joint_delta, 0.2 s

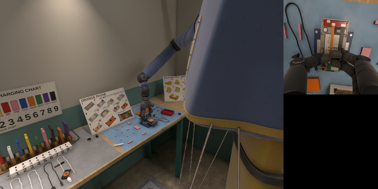R joints 72 70 -113 113 -56 -21 65, 502 -483 38, -1 -2 -100, 45 89 -2, 0, tips 0 -11 158, 15 8 160, -15 9 160. Torso joints 918. Base. Camera 155 648 676, 30 -89 -33, -95 -30 -5

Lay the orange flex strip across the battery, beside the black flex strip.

Rt500501500i500499499m500499500 B500500500
